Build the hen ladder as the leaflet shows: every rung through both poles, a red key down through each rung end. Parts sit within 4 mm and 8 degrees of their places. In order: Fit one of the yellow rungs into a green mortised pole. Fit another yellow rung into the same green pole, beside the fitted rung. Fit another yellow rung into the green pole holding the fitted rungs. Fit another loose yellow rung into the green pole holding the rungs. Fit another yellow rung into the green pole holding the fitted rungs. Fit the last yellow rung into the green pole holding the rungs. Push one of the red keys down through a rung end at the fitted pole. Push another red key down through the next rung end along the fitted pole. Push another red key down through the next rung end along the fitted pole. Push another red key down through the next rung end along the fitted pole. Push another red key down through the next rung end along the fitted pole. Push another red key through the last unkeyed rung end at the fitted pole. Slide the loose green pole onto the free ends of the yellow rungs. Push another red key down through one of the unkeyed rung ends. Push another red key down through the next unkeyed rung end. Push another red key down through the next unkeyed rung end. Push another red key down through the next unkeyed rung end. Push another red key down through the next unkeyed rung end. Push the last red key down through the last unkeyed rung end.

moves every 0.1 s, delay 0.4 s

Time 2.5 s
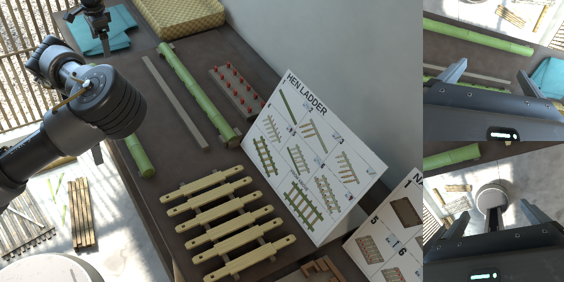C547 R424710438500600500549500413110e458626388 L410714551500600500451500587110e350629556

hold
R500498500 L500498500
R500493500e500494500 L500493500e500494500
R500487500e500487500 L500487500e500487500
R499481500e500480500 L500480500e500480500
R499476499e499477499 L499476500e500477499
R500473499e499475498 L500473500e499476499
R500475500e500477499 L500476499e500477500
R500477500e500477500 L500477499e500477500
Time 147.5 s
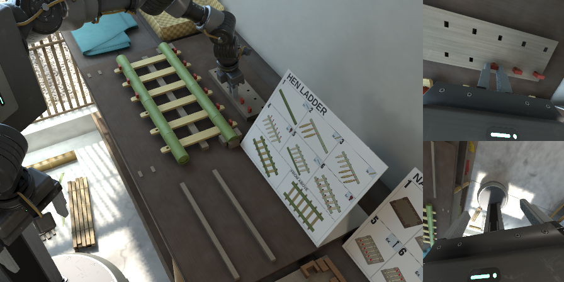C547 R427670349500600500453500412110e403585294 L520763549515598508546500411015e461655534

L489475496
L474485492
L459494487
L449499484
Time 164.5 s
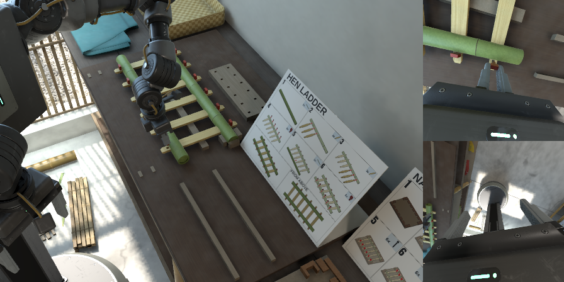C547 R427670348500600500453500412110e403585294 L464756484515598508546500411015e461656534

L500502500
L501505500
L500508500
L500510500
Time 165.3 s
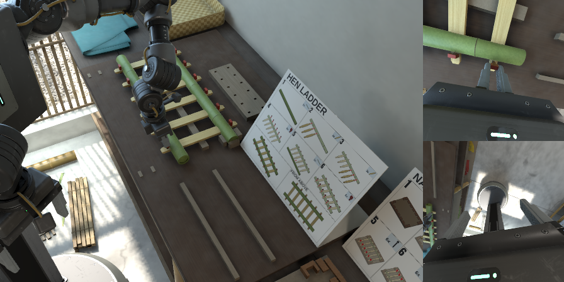C547 R427670349500600500453500412110e403585294 L464758484515598508546500411015e461658533

hold
L500500500500500500511
hold
hold
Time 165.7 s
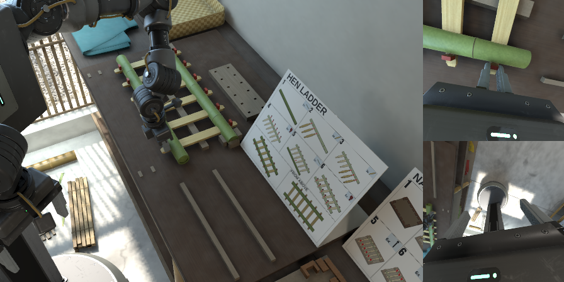C547 R427670348500600500453500412110e403585294 L464763485515598508546500411015e460660533

hold
L500498500
L500488500
L500476499500499500534
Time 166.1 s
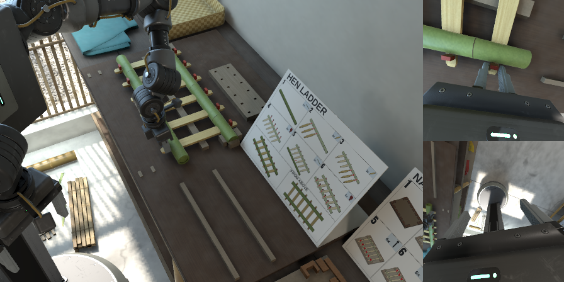C547 R427670348500600500453500412110e403585294 L464763485515598508546500411026e460660533

L500466500499500502500
L501460500497500505500
L502455501496500508500
L502453501496500510500
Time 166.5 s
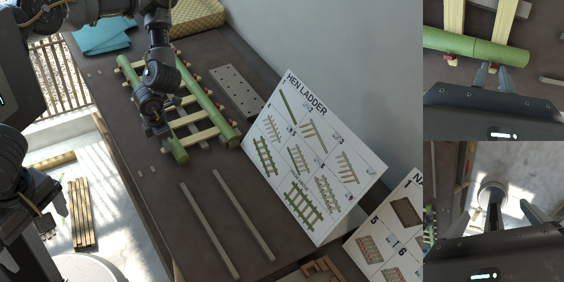C547 R427670349500600500453500412110e403585294 L464758484515598508547500411040e461657534

L501459502496500509500
L500470501497500507500
L500484500
hold
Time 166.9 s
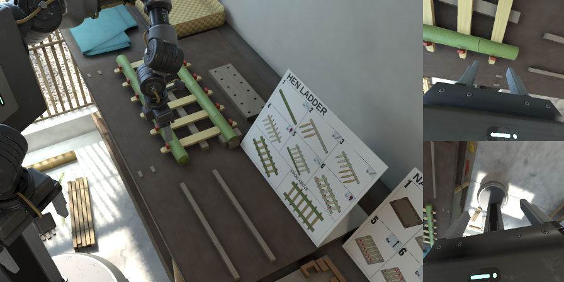C547 R427670348500600500453500412110e403585294 L465740485506600503547500411060e459646538

hold
hold
L500500500
hold
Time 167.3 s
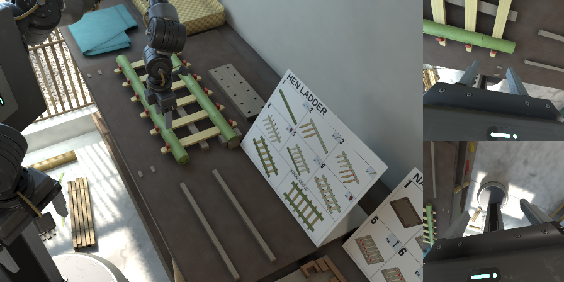C547 R427670349500600500453500412110e403585294 L465732485500600500546500411060e458640540

hold
hold
hold
hold
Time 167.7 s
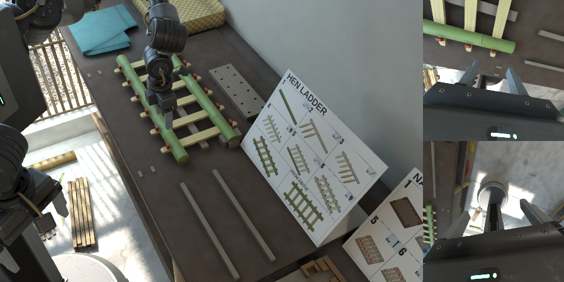C547 R427670349500600500453500412110e403585294 L465732485500600500547500411060e458641540

hold
hold
hold
hold
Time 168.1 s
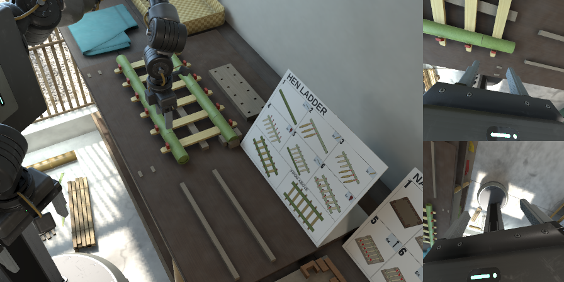C547 R427670348500600500453500412110e403585294 L465732485500600500547500411060e458641540

done
